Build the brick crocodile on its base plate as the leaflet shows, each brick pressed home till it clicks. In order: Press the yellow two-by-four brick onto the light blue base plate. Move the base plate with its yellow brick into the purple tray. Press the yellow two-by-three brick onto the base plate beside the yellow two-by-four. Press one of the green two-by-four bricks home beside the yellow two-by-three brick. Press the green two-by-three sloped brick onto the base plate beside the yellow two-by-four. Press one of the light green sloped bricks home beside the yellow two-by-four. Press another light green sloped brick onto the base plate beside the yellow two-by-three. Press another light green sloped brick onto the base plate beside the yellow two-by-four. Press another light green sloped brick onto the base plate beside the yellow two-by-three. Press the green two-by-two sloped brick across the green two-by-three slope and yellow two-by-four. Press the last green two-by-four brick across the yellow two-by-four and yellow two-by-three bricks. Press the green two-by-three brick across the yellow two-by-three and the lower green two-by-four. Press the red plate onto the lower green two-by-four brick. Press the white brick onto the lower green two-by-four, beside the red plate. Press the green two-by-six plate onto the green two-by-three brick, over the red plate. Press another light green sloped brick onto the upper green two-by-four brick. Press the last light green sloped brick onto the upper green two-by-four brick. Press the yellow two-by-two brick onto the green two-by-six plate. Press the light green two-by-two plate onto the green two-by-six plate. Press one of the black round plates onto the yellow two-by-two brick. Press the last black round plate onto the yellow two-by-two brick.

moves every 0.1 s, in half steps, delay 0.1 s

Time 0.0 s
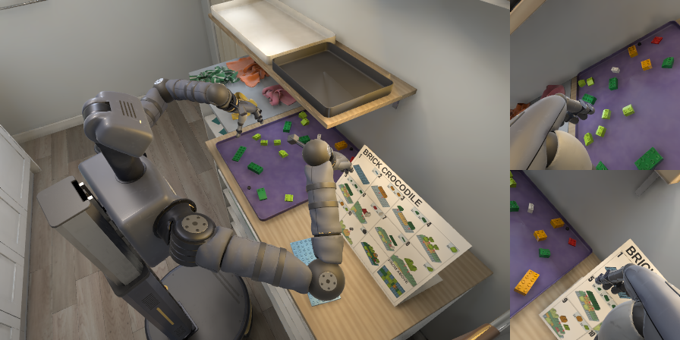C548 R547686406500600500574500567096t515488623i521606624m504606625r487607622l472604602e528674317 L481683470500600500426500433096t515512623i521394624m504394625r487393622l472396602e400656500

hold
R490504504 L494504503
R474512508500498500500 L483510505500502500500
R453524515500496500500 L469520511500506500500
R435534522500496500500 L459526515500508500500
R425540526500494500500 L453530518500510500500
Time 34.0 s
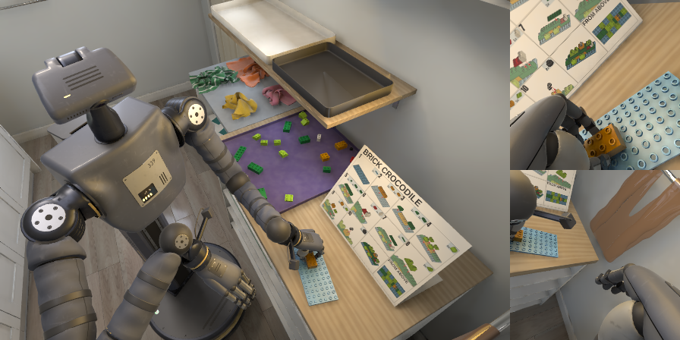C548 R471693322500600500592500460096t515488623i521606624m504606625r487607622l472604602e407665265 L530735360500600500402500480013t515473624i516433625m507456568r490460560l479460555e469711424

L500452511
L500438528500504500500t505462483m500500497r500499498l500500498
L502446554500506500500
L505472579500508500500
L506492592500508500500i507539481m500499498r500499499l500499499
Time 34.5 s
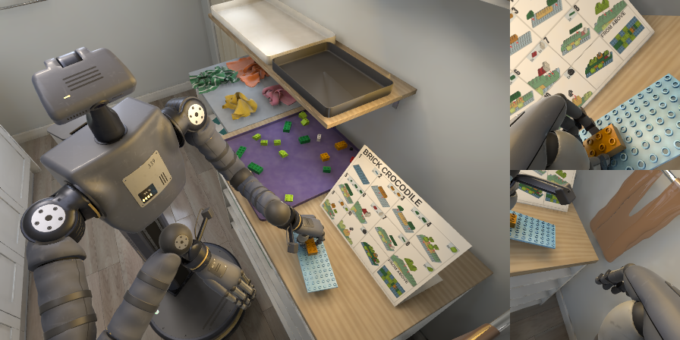C548 R471693322500600500592500460096t515488623i521606624m504606625r487607622l472604602e407665265 L530723368500600500401500484013t515473624i516433625m507456564r490459558l479460552e472710428

L506498595500508500500e491498593
L505500596500508500500
L505500596501510501500t506462483r499499499l500499499
L503500595501508501500
L503500595500508500500
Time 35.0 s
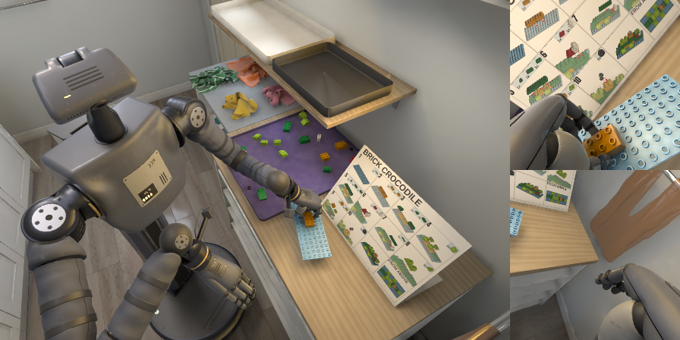C548 R471693322500600500592500460096t515488623i521606624m504606625r487607622l472604602e407665265 L531723396500600500400500492013t516473624i515433625m507455562r490458556l478459551e467709457

L505500596500508500500
L506500595500508500500
L505500593500508500500
L503500595500508500500
L505498596500508500500
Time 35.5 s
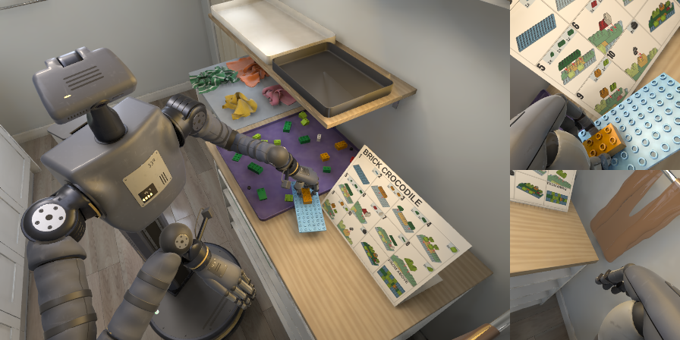C548 R471693322500600500592500460096t515488623i521606624m504606625r487607622l472604602e407665265 L533723422500600500400500500013t516473624i515433625m507455562r490458556l478458551e456700480

L505498596500508500500e453454569
L505500596500508500500
L505500593500510500500
L505500593501510499500
L505500596501508499500t503462483r500499500
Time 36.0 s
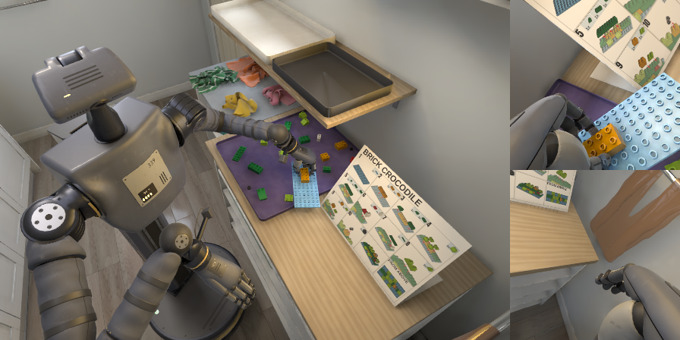C548 R471693322500600500592500460096t515488623i521606624m504606625r487607622l472604602e407664265 L534723447500600500400500509013t516473624i515433625m507455562r490458556l478458551e444689494

L505502596500508500500
L505500596500508500500
L505500596500508500500
L503502595500508500500
L503508581500506500500
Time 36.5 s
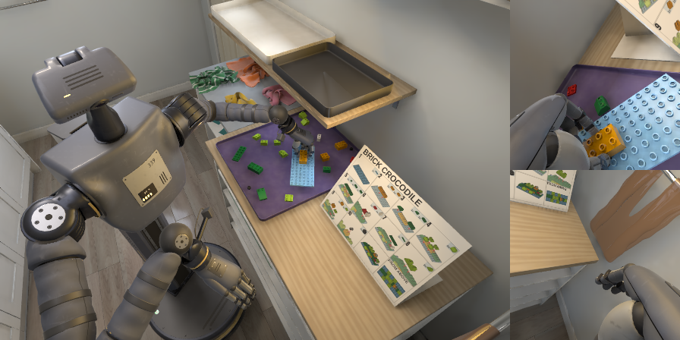C548 R471693322500600500592500460096t515488623i521606624m504606625r487607622l472604602e407664265 L535724473500600499401500517013t515473624i515433625m507455562r490457556l478458551e435681501

L502514557501504499500
L501512533501504499500
L501506513
hold
hold
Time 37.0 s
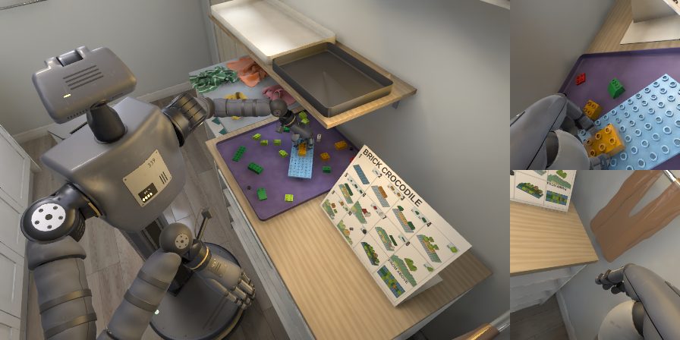C548 R471693322500600500592500460096t515488623i521606624m504606625r487607622l472604602e407664265 L536726482500600500402501520013t515473624i515433625m507455562r490457556l478458551e434680502

hold
hold
L501514496
L501528493499502501500
L501534496
L501532499
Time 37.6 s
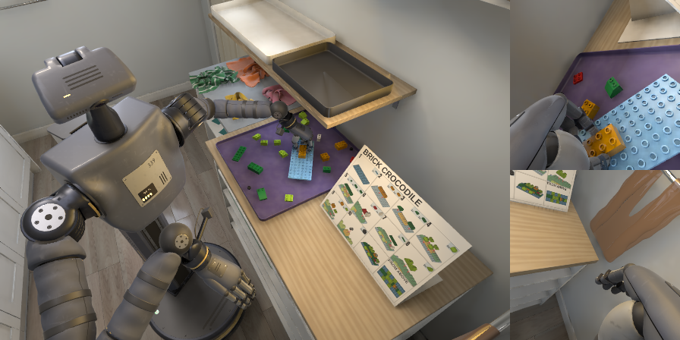C548 R471693322500600500592500460096t515488623i521606624m504606625r487607622l472604602e407664265 L536730481500600499402500521013t515473624i515433625m507455562r490457556l478458551e434681501

L499528499
L500520500
L500512500
L500506500
hold
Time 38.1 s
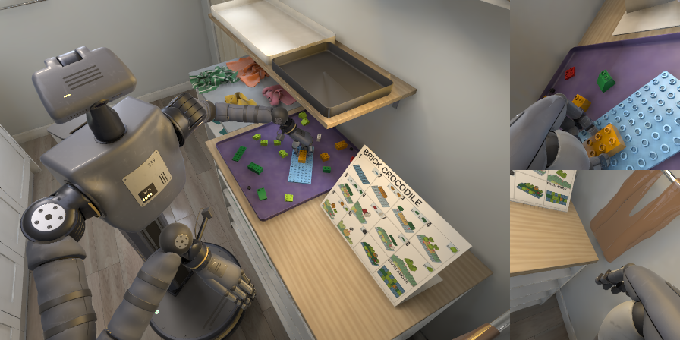C548 R471693322500600500592500460096t515488623i521606624m504606625r487607622l472604602e407664265 L536736481500600499402500521013t515473624i515433625m507455562r490457556l478458551e434683500

hold
Lt502480494i504522493
L500500500t501500500i500501500
Lt500501500i500499500
Lt500502500i500497500
L500496500t500503500i500497500
L500490500t500508500i500493500m500501503r500501502l500501501
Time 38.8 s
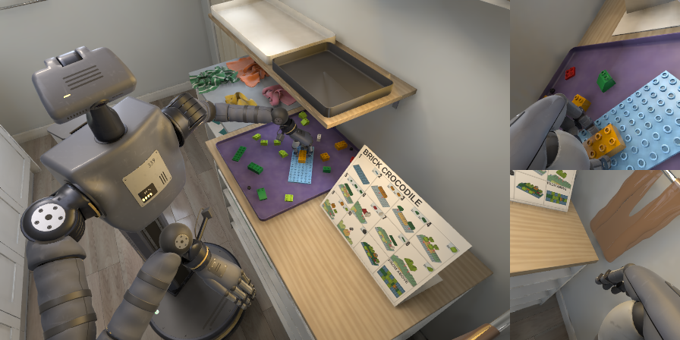C548 R471693322500600500592500460096t515488623i521606624m504606625r487607622l472604602e407664265 L536736481500600499402500521017t515475624i515431626m507455562r490457556l478458551e434683500

L500476500i500493500m500501507r500500504l501503503
L500466500t500504500i500496500m500502507r500501504l501502505
L499464499m500501507
L500468500i500501500m500500505r500503504l500500502
L500482500r500502505l500500502
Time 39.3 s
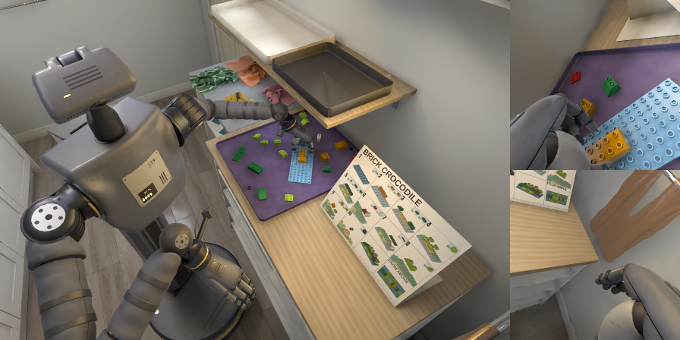C548 R471693322500600500592500460096t515488623i521606624m504606625r487607622l472604602e407664265 L536729481500600499402500521026t515482624i515424626m507457571r490458561l479461555e434681501

L500494500m499499502
Ll501500502
Lr500500501l501500502
Lm500500501r500500501
Ll500500502e499528482
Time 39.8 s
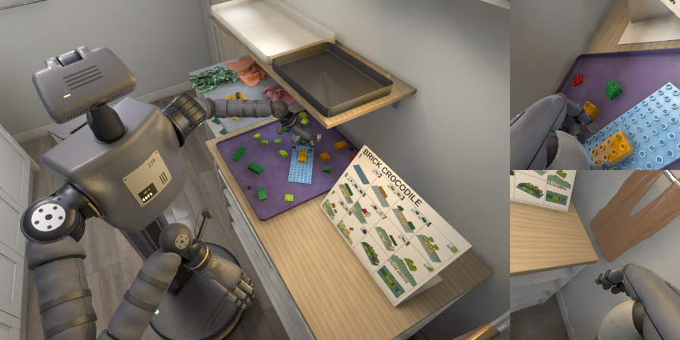C548 R471693322500600500592500460096t515488623i521606624m504606625r487607622l472604602e407664265 L536727481500600499402500521026t515482624i515424626m506457574r490460565l479461558e434680501

Le500556460
Le503568446
Le508566442
Le513564436
Le518560435
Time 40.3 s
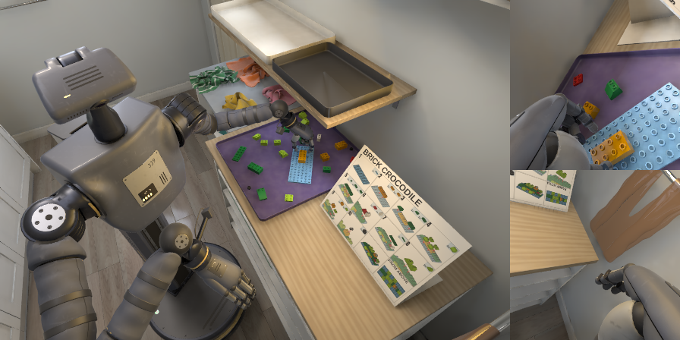C548 R471693322500600500592500460096t515488623i521606624m504606625r487607622l472604602e407665265 L536727481500600499402500521026t515482624i515424626m506457574r490460566l478461560e436697488

Le523554432
Le528548431
Le526538438
hold
hold
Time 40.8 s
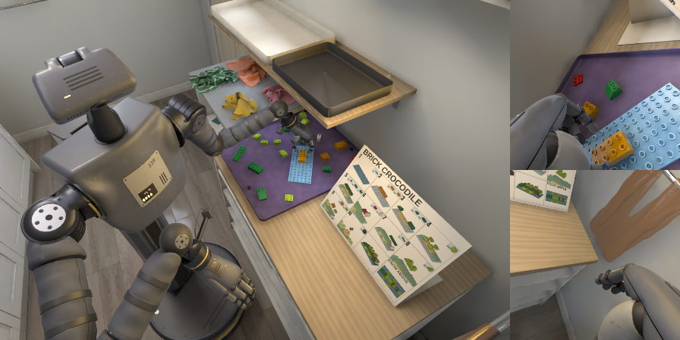C548 R471693322500600500592500460096t515488623i521606624m504606625r487607622l472604602e407665265 L536727481500600499402500521026t515482624i515424626m506457574r490460566l478461560e441708472

hold
L504488516501516499500
L510480533503532500500e524474538
L515480558509548497500e532460553
L519486574514560492500
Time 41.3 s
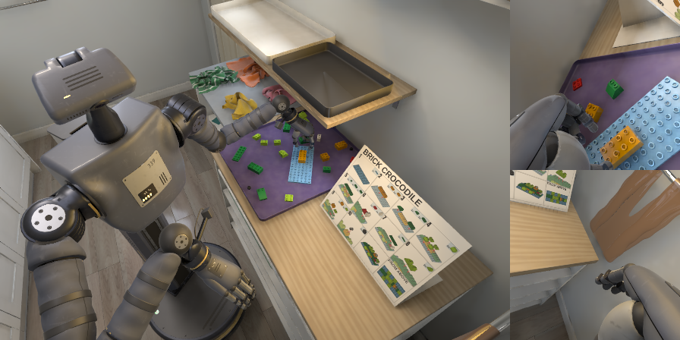C548 R471693322500600500592500460096t515488623i521606624m504606625r487607622l472604602e407665265 L537724485500600501407500536026t515482624i515424626m506457574r490460566l478461560e444705477

L525492582517566489500
L530498579517566486500
L540498573514566483500
L553500563513564482500
L570500540513552482500
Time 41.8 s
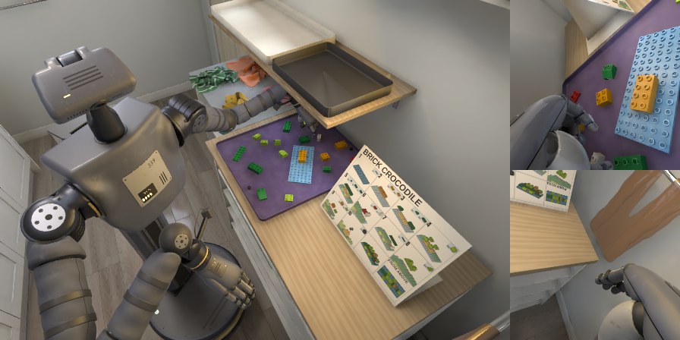C548 R471693322500600500592500460096t515488623i521606624m504606625r487607622l472604602e407665265 L546723506517598510444501583026t515482624i515424626m506457574r490460566l478461560e456690491

L580502513511538480500
L585502487510520479500
L585502467510506479500
L582506453510500479500
L577510447507498479500
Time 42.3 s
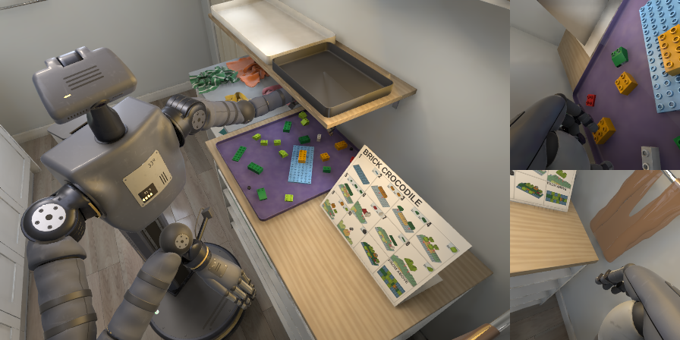C548 R471693322500600500592500460096t515488623i521606624m504606625r487607622l472604602e407665265 L569723506536592514465500594026t515482624i515424626m506457574r490460566l478461560e475680490

L558516457
L537520469501500496500
L519514485
hold
hold
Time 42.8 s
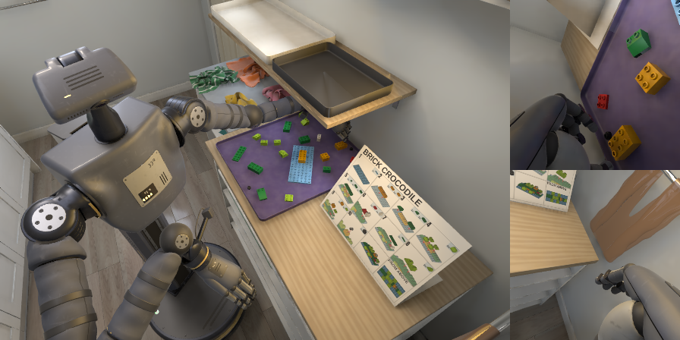C548 R471693322500600500592500460096t515488623i521606624m504606625r487607622l472604602e407665265 L581727498543589517465499594026t515482624i515424626m506457574r490460566l478461560e483681484

hold
L501520499500498500500
L504540499
L503546497
L500538500t500496500i500505500
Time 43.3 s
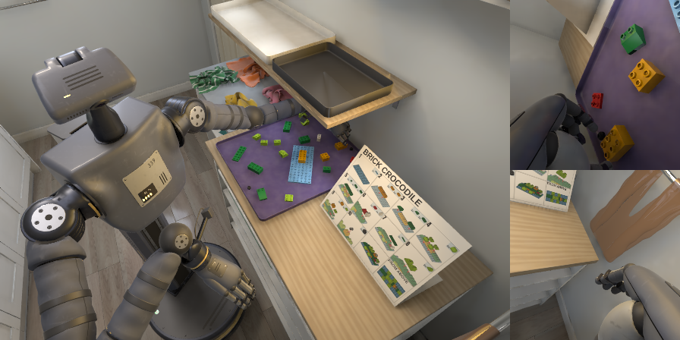C548 R471693322500600500592500460096t515488623i521606624m504606625r487607622l472604602e407665265 L581733498543589517464500593026t515482624i515424626m506457574r490460566l478461560e484681482

L500528500t500495500i500506500
L500516500t500495500i500506500
L499506499t500496500i500506500
Lt500496500i500506500
Lt500496500i500506500
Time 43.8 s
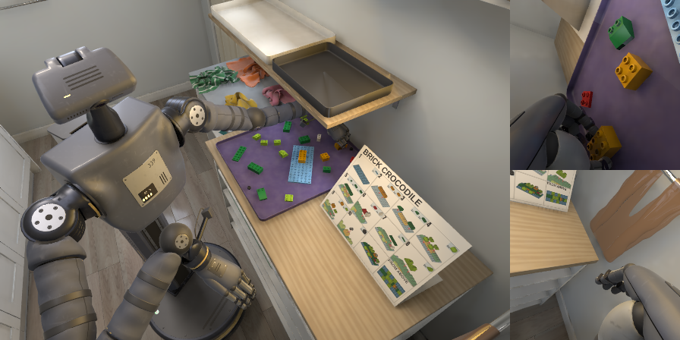C548 R471693322500600500592500460096t515488623i521606624m504606625r487607622l472604602e407665265 L581737497543589517464500593017t515476625i515432626m506457574r490460566l478461560e485682480

L500500500t501494499i501508498
Lt502479494i504522492m500500497r500500498l501500498
Lt503465486i506534484r500500497
L500496500t504460482i506537481m500500497l501500497
L500476500i506537481m500500497r500500497l501500497
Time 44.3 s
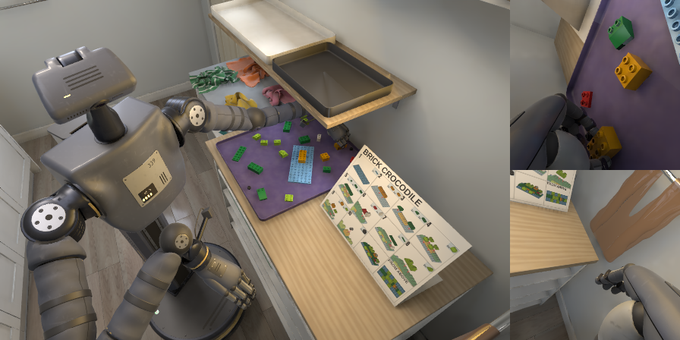C548 R471693322500600500592500460096t515488623i521606624m504606625r487607622l472604602e407665265 L581737497543589517464500593014t515474624i516435625m506457571r490460564l479461558e485682480

L500454497500498500500t505461483i506538481m500500497r500500497
L497446472500486500500m500500497l501500498
L491452442500474500500m500500497r500500497l500500498
L485470416500468500500
L483486405499466499500m500500497r500499497l500500498
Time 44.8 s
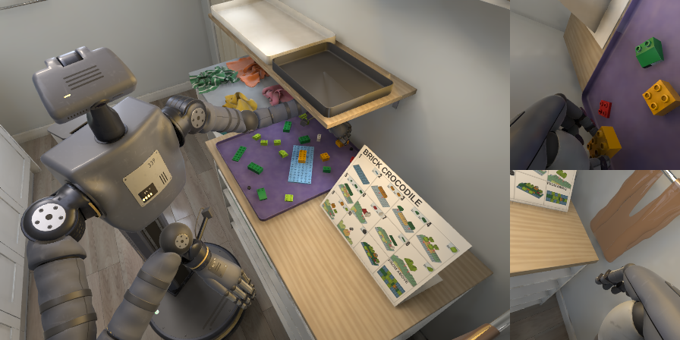C548 R471693322500600500592500460096t515488623i521606624m504606625r487607622l472604602e407665265 L580726487539589524449499586013t515474624i516435625m506456567r490460560l479461554e475689482

L477496399499464499500e454558467
L468500402499464499500t506461483m500500497r500499498l500499498e458556457
L451500413500464500500e454554456
L437498427500462500500
L421500451500462500500m500499499r500499499l500499499
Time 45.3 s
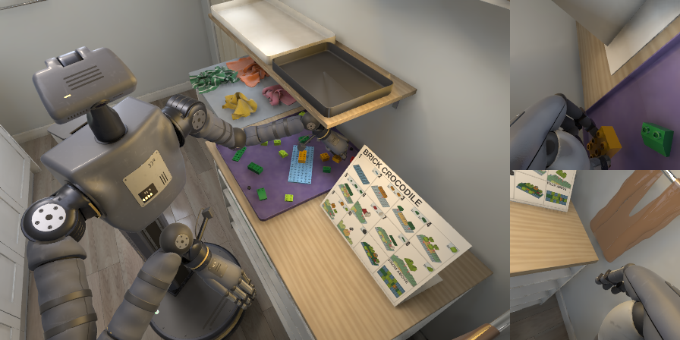C548 R471693322500600500592500460096t515488623i521606624m504606625r487607622l472604602e407664265 L570726465531589535426500567013t515474624i516435625m506456564r490459557l478460552e465701474

L411498475500464500500
L405500498500464500500
L405502512500462500500m500499500r499499499l500499500
L406504522499462501500e423524464
L413506526500464503500e428518464
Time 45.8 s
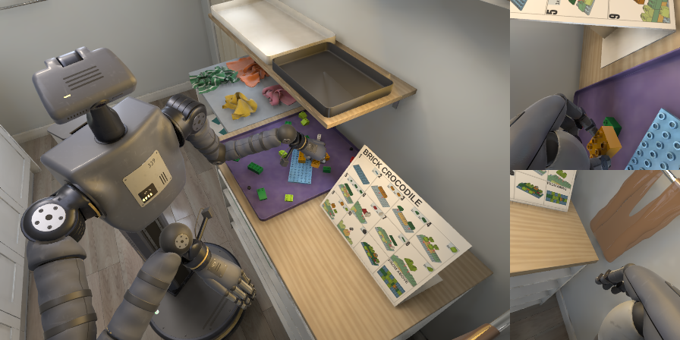C548 R471693322500600500592500460096t515488623i521606624m504606625r487607622l472604602e407665265 L546726462519589543408501538014t515474624i516435625m506455563r490458556l478459551e445711465

L432512522501472501500e444510474
L456516515501482501500e459502495
L479512510501490501500e480498505
hold
hold
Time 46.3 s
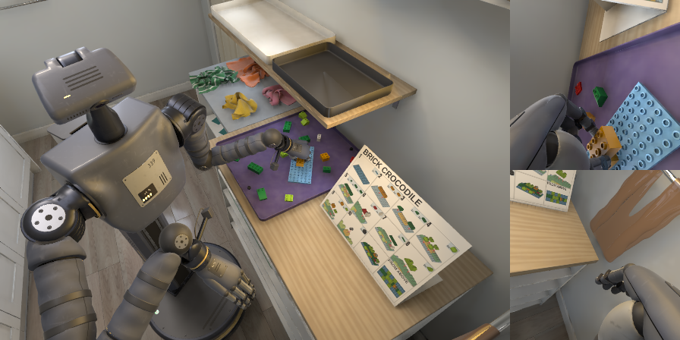C548 R471693322500600500592500460096t515488623i521606624m504606625r487607622l472604602e407665265 L532728467510589546402500520014t515474624i516435625m506455563r490458556l478458551e431713460

hold
L506506497500498500500
L510512496
L509518497500498500500
L501522501
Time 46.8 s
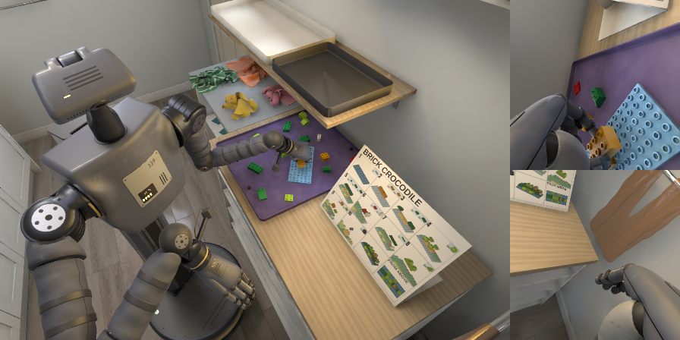C548 R471693322500600500592500460096t515488623i521606624m504606625r487607622l472604602e407665265 L534730466509589546402500519014t515474624i516435625m506455563r490458556l478458551e432714459

L500522503e491496506
L500520503e493494515
L500514503e497492520
L499510501e497492520
L497504503
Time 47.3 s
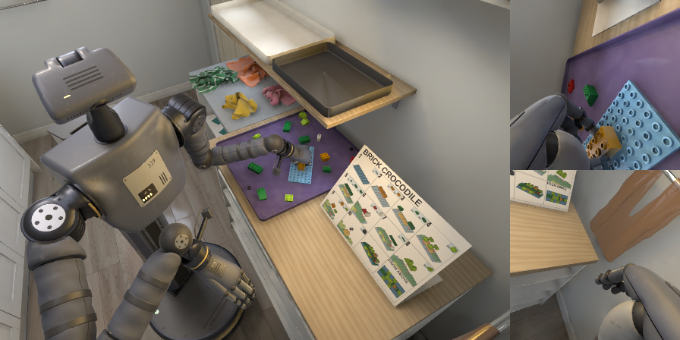C548 R471693322500600500592500460096t515488623i521606624m504606625r487607622l472604602e407665265 L534735467509588546402500518014t515474624i516435625m506455563r490458556l478458551e431713462

hold
L501502501
L506502500
L503502500
L497502500
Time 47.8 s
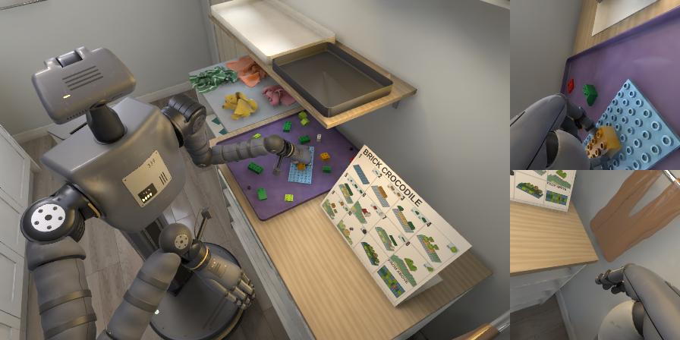C548 R471693322500600500592500460096t515488623i521606624m504606625r487607622l472604602e407665265 L534735467509588546402500518014t515474624i516435625m506455563r490458556l478458551e431712463

L497502500
L500504500
L503514500500500503500
L503526500
L497530500499500496500
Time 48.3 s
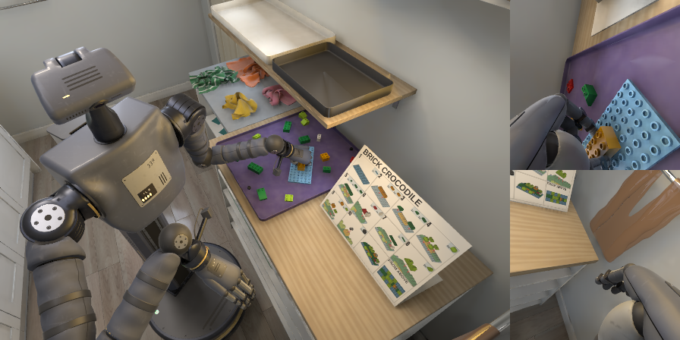C548 R470693322500600500592500460096t515488623i521606624m504606625r487607622l472604602e407665265 L534736467509588546402500518014t514474624i515435625m506455563r490458556l478458551e431712463

L494532503496500490500e466496505
L500528503499500501500e493494515
L507528501500500514500
L503528503499500507500t507462483r500499500
L496528504496500496500
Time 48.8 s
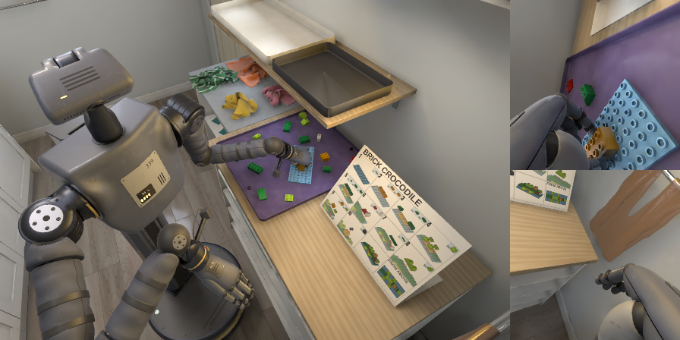C548 R470693322500600500592500460096t515488623i521606624m504606625r487607622l472604602e407665265 L534737466510588546402502518014t513474624i515435625m506455563r490458556l478458551e430712464

L497528503497500500500
L503528503500500508500
hold
L503528503499502507500
hold
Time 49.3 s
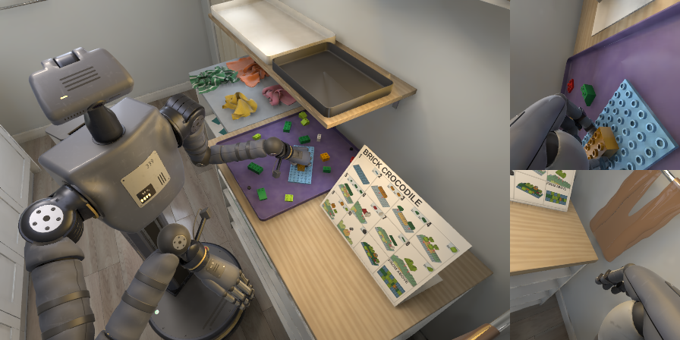C548 R470693322500600500592500460096t515488623i521606624m504606625r487607622l472604602e407665265 L534737466511588546402503518014t512474624i515435625m506455563r490457556l478458551e430712464

hold
L501512501t505470490i506530488
L500498503t502489498i502511498
L501496501t500501500i500499500
Lt499502500i500498500
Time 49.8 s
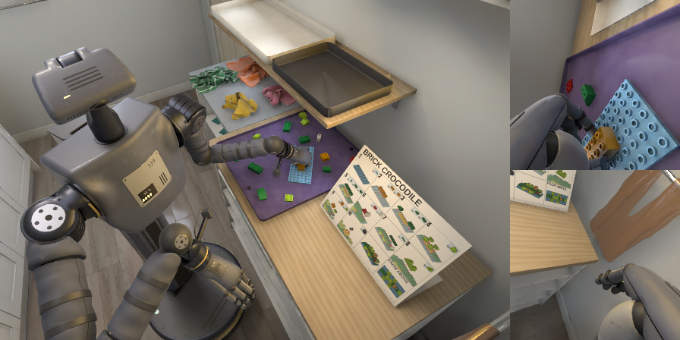C548 R471693322500600500592500460096t515488623i521606624m504606625r487607622l472604602e407665265 L534736467509589545402500518016t514476624i515434626m506455563r490457556l478458551e430712465

L499494501t499502499i500497499
L499488501t499503500i500497500
L501470501t501507500i500491500m500501505r500502503l501502502
L500454508499500501500t501505500i500492500m500500506r500503504l500501503
L495452541491502503500t502503500i500496500m500500506r500501505l501502506
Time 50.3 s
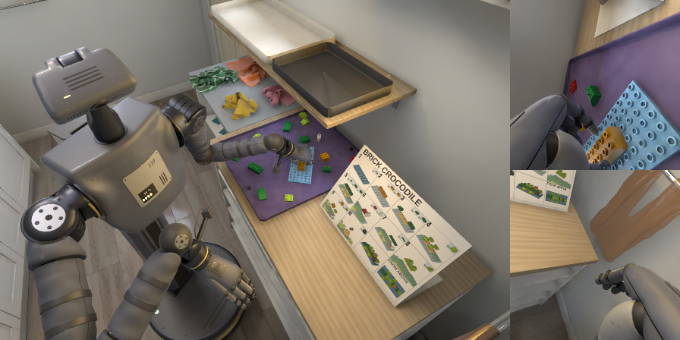C548 R471693322500600500592500460096t515488623i521606624m504606625r487607622l472604602e407665265 L534730467508589545402500518027t513482624i515425625m506456567r490459559l478460553e432711467

L489460578484502504500m500500506r500500503
L485478599479502504500m500501505r500500502l500500503
L486492606477504505500m500501504r500500502l500500502
L488496607479504504500r500500502
L488496605479502504500r500500502
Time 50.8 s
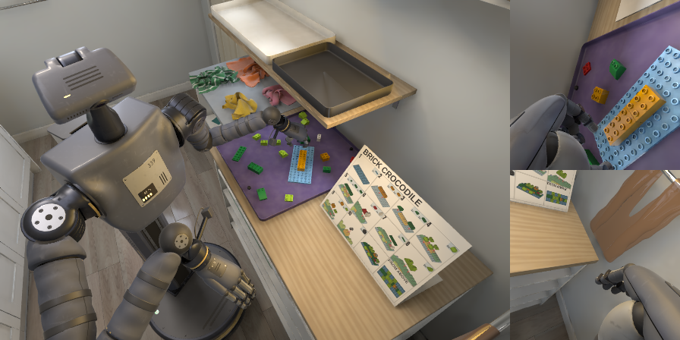C548 R471693322500600500592500460096t515488623i521606624m504606625r487607622l472604602e407665265 L531725489506595530402499521027t515483624i515424625m506456573r490459563l478460558e430704478

L486498606479502504500r500500502l501500501
L486500606479504504500r500500502
L486500606480504505500e521470536
L486500606480502505500
L486500606480502505500
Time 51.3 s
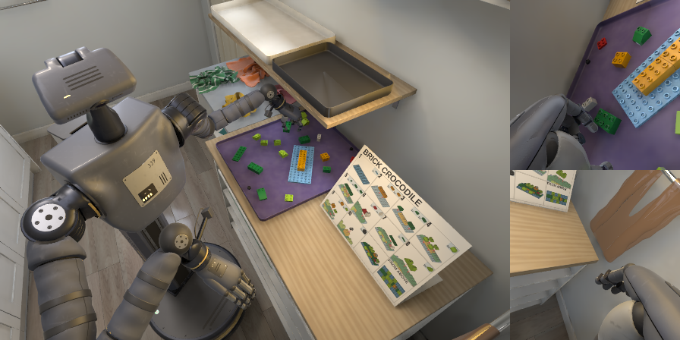C548 R471693322500600500592500460096t515488623i521606624m504606625r487607622l472604602e407665265 L526725519502600509403500524027t515483624i515424625m506456574r490459565l479461559e433694491

L488502602482504504500
L489508578489502503500
L491514551
L496510524501500501500
L499502507
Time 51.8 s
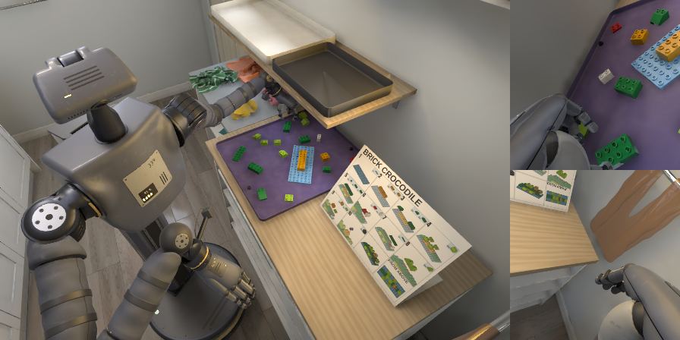C548 R471693322500600500592500460096t515488623i521606624m504606625r487607622l472604602e407665265 L524727537500600499403500526027t515483624i515424625m506456574r490459565l479461559e441687497

hold
hold
L497520497
L494540494500498500500
L496546496
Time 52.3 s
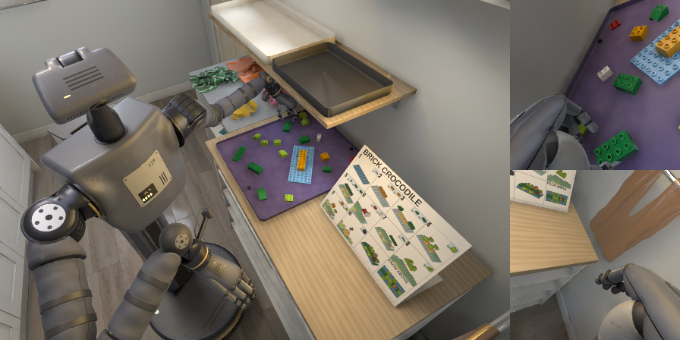C548 R471693322500600500592500460096t515488623i521606624m504606625r487607622l472604602e407665265 L523729537500600500403500526027t515483624i515424625m506456574r490459565l479461559e441687497

L499538499t500496500i500504500
L499528499i500505500
L500518500t500496500i500505500
Lt500496500i500505500
Li500505500
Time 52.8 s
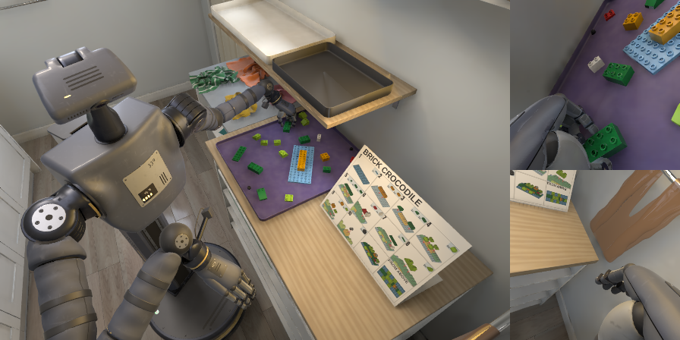C548 R471693322500600500592500460096t515488623i521606624m504606625r487607622l472604602e407665265 L523737536500600500403500525021t515479624i515429625m506456574r490459565l479461559e441690495

Lt500497500i500505500
Lt500497500i500505500
Lt501495499i501506498
Lt502480495i503521493m500500498r500500498l500500498
L499496499t504466487i506533485m500500497r500500497
L499476499t504461484i506536483m500500497l501500497
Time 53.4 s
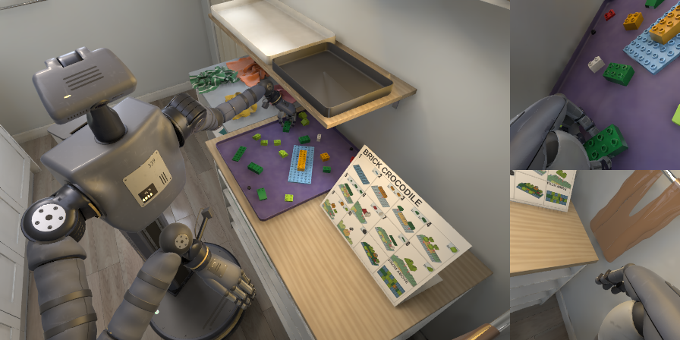C548 R471693322500600500592500460096t515488623i521606624m504606625r487607622l472604602e407665265 L523737536500600500403500525015t515476624i515435625m506456573r490459564l479460558e441690495

L500454494t504461483i507536482m500500497r500500497
L505444468t504462484m500500497r500500497l501499498
L506450435m500500497l500500498
L507470410500498500500m500500497r500500497l500500498
L507490395
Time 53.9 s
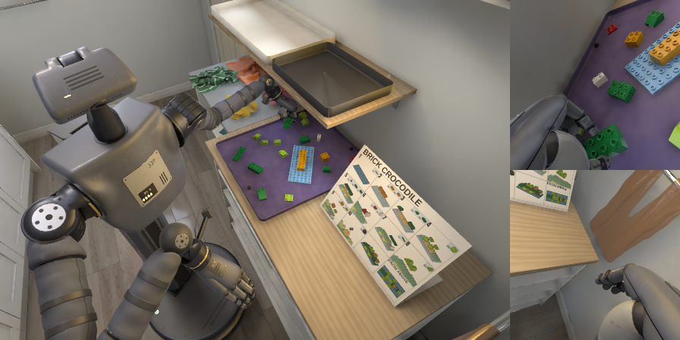C548 R471693322500600500592500460096t515488623i521606624m504606625r487607622l472604602e407665265 L524726527500600500403500525014t514475624i516435625m507456568r490459560l479460555e435691493

L508500391499498501500m500500497r500499497l500499498
L508500391499498501500
L510500390499498499500m500500497l500499498
L510500390499498499500
L509500393t506462484m500499498r500499499l500499499
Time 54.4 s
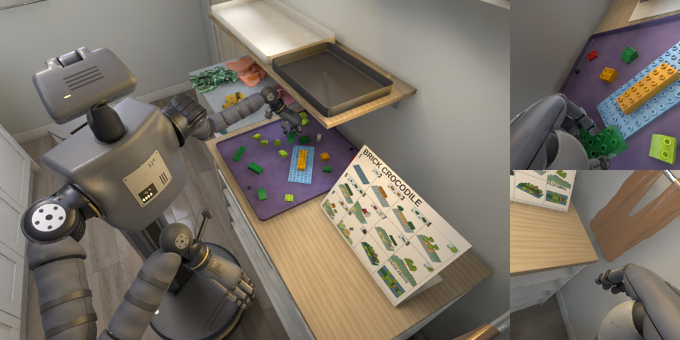C548 R471693322500600500592500460096t515488623i521606624m504606625r487607622l472604602e407665265 L526726498500600501403500523014t514475624i516435625m507456564r490459557l478459552e430699485

L509500393499498501500
L509500393e509526463
L508500391499498499500
L508502391499498499500
L507504395
